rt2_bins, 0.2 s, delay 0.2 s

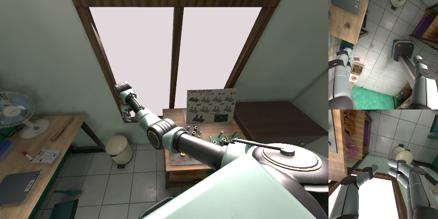R 639 -41 219, 0 1 -100, 12 99 1, 20, tips 0 -19 146, 12 18 147, -12 18 147. L 389 454 451, 1 -1 -100, 0 -100 1, 126, tips 0 75 145, 12 -74 147, -12 -74 147. Base. Head -26 46. Camera 127 -31 791, 63 -30 -72, -43 -90 0

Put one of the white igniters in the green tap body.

0 117 92 111 130 128 96 214 128 128 128 128 128 128 128 128 128 128 128 128 128 128 128 0 128 128 128 128 128 128 128 128 128 128 128 128 128 128
